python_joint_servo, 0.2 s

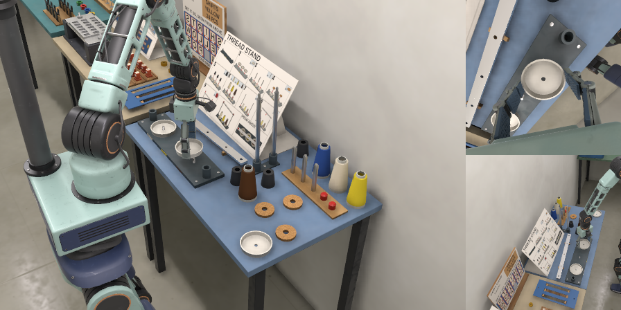R joints -41 45 -2 110 2 26 74, 381 290 81, 0 -1 -100, -60 -80 1, 86. Torso joints 437. Base. Camera -187 -1024 1151, 38 69 -62, 87 -49 0
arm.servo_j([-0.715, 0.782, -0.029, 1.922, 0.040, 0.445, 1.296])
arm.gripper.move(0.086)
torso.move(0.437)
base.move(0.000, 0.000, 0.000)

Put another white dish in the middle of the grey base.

arm.servo_j([-0.796, 0.847, -0.037, 1.797, 0.057, 0.499, 1.358])
arm.gripper.move(0.081)
